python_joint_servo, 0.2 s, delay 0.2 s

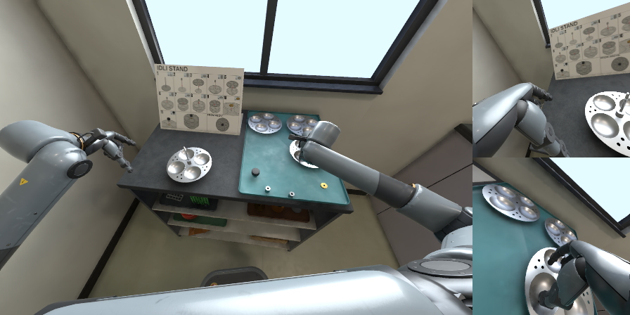R joints 17 66 -34 114 26 -72 73, 573 -342 24, 2 -1 -100, 90 -43 2, 34, tips 16 13 123, 27 83 125, 6 44 75, -13 40 67. L joints -6 61 7 136 48 -77 60, 497 317 149, 9 -29 -95, -95 -31 1, 70, tips 17 13 122, 29 -104 124, 6 -43 75, -13 -40 66. Torso joints 655. Base. Head -5 50. Camera 126 -6 545, 64 -6 -77, -9 -100 0
right.servo_j([0.294, 1.144, -0.585, 1.991, 0.461, -1.255, 1.272])
right.gripper.move(0.034)
right.move_thumb(0.016, 0.013, 0.123)
right.move_index(0.027, 0.083, 0.125)
right.move_middle(0.006, 0.044, 0.075)
right.move_ring(-0.013, 0.040, 0.067)
left.servo_j([-0.109, 1.061, 0.127, 2.380, 0.842, -1.338, 1.051])
left.gripper.move(0.070)
left.move_thumb(0.017, 0.013, 0.122)
left.move_index(0.029, -0.104, 0.124)
left.move_middle(0.006, -0.043, 0.075)
left.move_ring(-0.013, -0.040, 0.066)
torso.move(0.655)
base.move(0.000, 0.000, 0.000)
head.move(-0.091, 0.872)

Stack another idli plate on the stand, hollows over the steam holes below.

right.servo_j([0.221, 1.201, -0.577, 2.095, 0.479, -1.161, 1.181])
right.gripper.move(0.039)
right.move_thumb(0.017, 0.008, 0.123)
right.move_middle(0.006, 0.044, 0.074)
left.servo_j([-0.107, 1.062, 0.127, 2.379, 0.843, -1.338, 1.051])
left.move_index(0.029, -0.106, 0.124)
